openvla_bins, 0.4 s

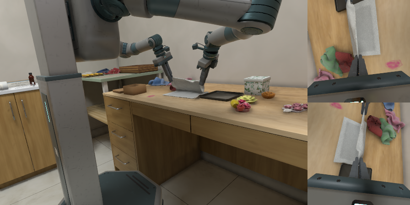R 273 -113 1036, -2 69 72, 68 -52 52, 5. L 114 -150 1196, 41 86 31, -68 52 -53, 3. Base. Camera 962, -9 -97 -23

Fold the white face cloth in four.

116 148 118 153 130 99 10 113 151 118 154 131 100 7 128 128 128
